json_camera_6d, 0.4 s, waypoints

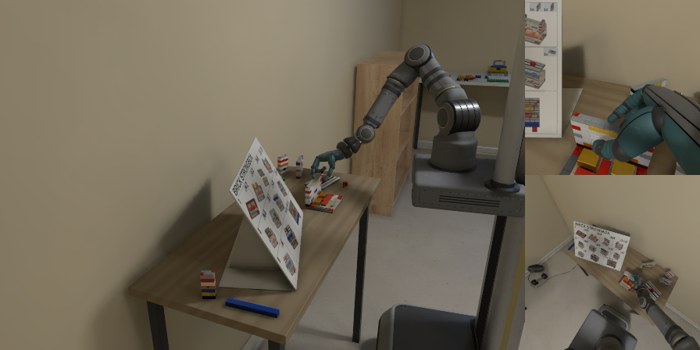R 196 6 1498, -31 90 -31, -89 -17 43, 18, tips 12 18 104, 12 61 106, 5 36 62. Base. Camera 654, -3 -93 -37
{"arm": {"position": [0.196, 0.006, 1.498], "rotation": [-0.332, -0.406, -0.852, -0.890, -0.165, 0.426], "gripper": 0.018, "thumb": [0.012, 0.018, 0.104], "index": [0.012, 0.061, 0.106], "middle": [0.005, 0.036, 0.062]}, "base": [0.000, 0.000, 0.000]}

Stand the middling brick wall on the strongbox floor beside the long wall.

{"arm": {"position": [0.182, -0.016, 1.501], "rotation": [-0.325, -0.404, -0.855, -0.895, -0.160, 0.416], "gripper": 0.019, "thumb": [0.013, 0.018, 0.104], "index": [0.013, 0.062, 0.105], "middle": [0.006, 0.036, 0.061]}, "base": [0.000, 0.000, 0.000]}
